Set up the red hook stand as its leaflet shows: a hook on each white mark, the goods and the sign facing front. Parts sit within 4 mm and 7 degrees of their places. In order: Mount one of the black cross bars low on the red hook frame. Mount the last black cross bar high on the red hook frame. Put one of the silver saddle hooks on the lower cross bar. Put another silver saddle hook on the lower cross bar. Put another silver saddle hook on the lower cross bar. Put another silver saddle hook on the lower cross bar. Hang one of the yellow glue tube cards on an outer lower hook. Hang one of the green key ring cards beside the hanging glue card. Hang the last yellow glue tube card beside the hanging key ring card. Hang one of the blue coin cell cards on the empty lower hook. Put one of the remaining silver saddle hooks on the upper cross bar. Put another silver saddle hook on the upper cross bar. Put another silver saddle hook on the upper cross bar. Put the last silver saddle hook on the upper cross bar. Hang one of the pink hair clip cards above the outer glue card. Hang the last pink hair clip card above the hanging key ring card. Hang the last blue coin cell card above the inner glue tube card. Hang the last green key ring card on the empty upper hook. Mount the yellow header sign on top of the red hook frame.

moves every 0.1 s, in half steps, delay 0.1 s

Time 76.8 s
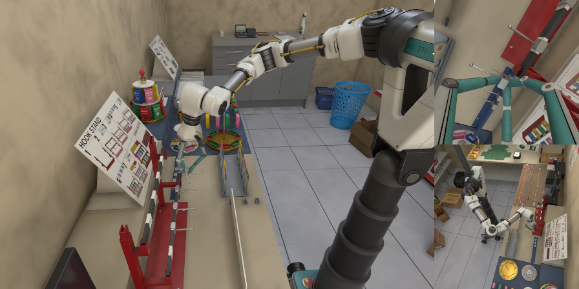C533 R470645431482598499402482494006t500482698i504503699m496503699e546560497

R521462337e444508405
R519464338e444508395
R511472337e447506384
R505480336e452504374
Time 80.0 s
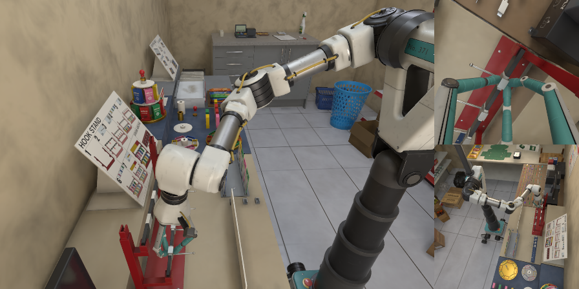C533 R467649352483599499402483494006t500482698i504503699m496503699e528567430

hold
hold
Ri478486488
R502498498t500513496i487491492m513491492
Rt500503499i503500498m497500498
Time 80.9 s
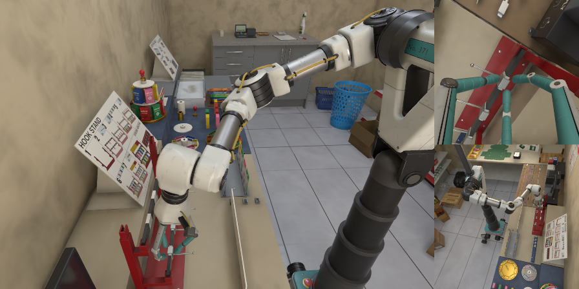C533 R467649352483599499402483494025t500479699i515509699m485509699e528566431

R529466546i500499500m499500500e493488566
R535476578500500498500t500501500i498499500m502499500
R541484601
R543492615501500496500
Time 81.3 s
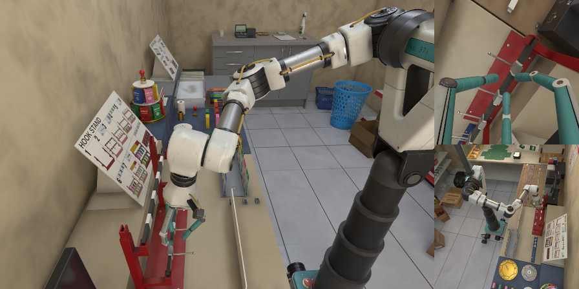C533 R472643362483599499402483494033t500478699i520511700m480511699e527565442

R543494619501500496500
R543498619e527496617
R543500619501500496500
R541502619501500494500
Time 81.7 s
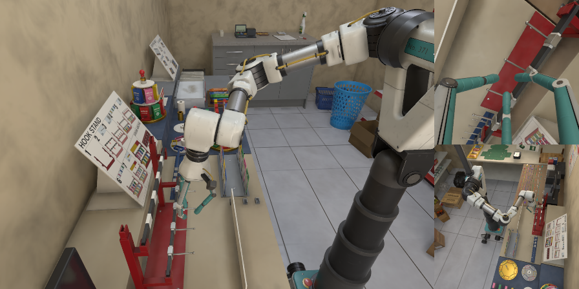C533 R480642384484599499401484494032t500478699i520511700m481511700e531566464

R541506619
R541508619501500494500
R543510619e555484603
R541510617501500496500
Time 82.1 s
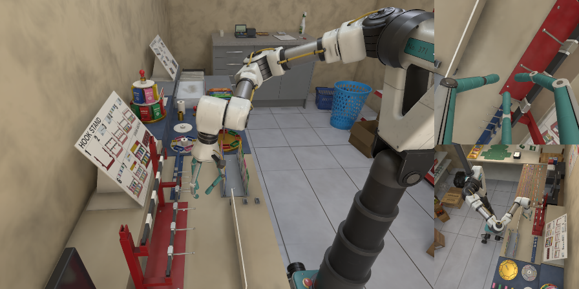C533 R487644406487599499401487494032t500478699i520511700m481511700e539565484

R541512619501500496500
R541512619501502494500
R541514619
R541514617501500496500
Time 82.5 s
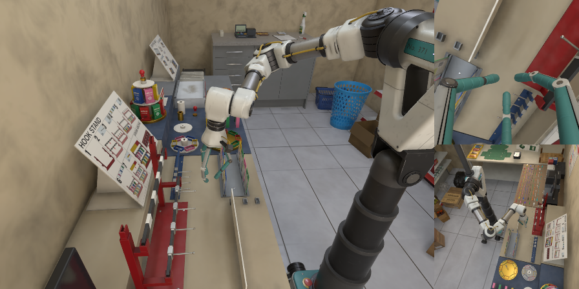C533 R494646428490599499401490494032t500478699i520511700m481511700e550562501

R543518617501500496500
R543518617e577464570
R543520615499500496500
R540520609
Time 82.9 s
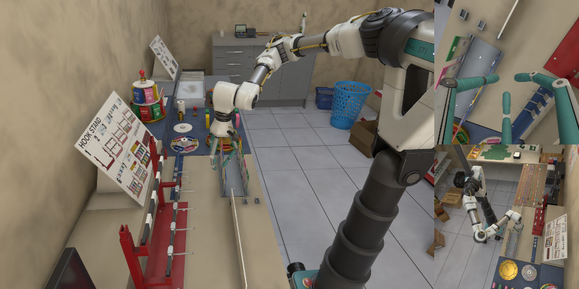C533 R501650449492600500400492494032t500478699i520511700m481511700e564557515

R536524596
R526528567502500498500
R516530538
R506522513
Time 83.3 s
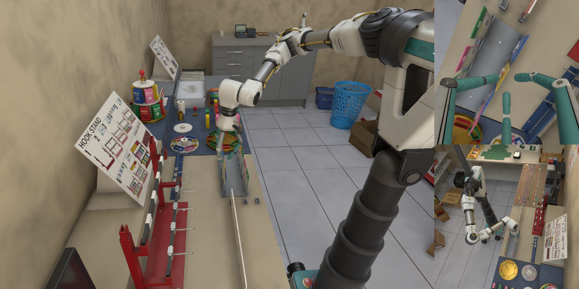C533 R507655465493600499400493494032t500478699i520511700m481511700e576552524

hold
hold
R504498497
hold
hold
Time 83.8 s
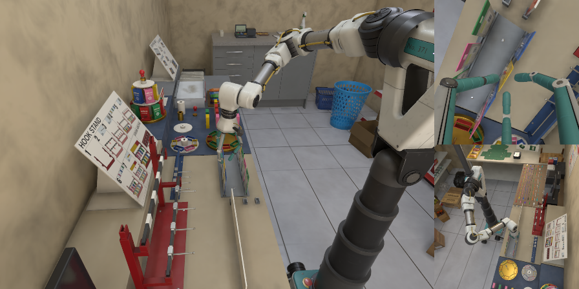C533 R507657466494600500400494494032t500478699i520511700m481511700e576553524

hold
R502508498t500505500i495497500m504498500
R500520498
R499524496500500502500t500505500i495497500m504497500
R499520496t500505500i495497500m504497500
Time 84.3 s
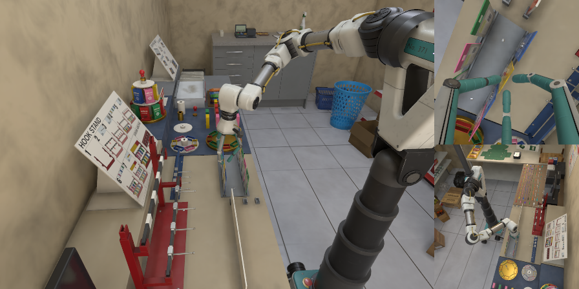C533 R507660466494600500400494494023t500483699i515509700m484509699e576554523

R502510498t500505500i495497500m504498500
Rt500505500i495497500m505498500
Rt500505500i495497500m504498500
Rt500505500i495497500m504497500
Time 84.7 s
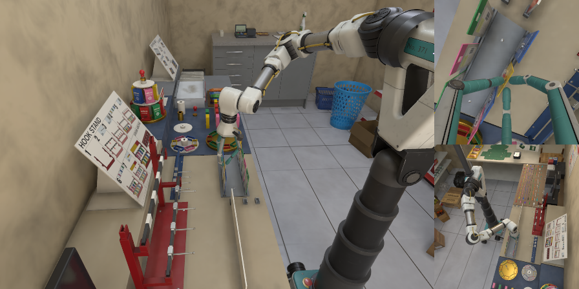C533 R507662466493600500400493494012t500488699i510506700m489507700e576555523

Rt500505500i495497500m504497500
Rt500501500i499499499m504497500
Rm505497500
Rt500502499i498498499m502499499
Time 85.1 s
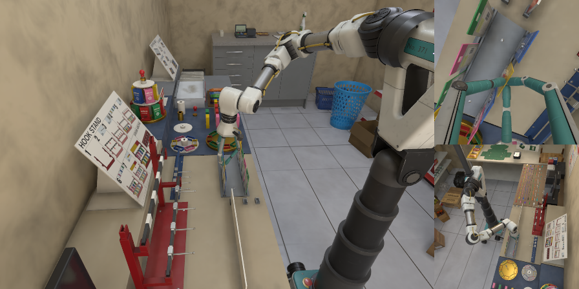C533 R507662466493600500400493494004t500491700i506504700m493504700e576555523

Rt500507498i492495498m506497497
Rt500511496i487492495m510494495
Rt500513495i485491493m514491493
hold
Rt500511496
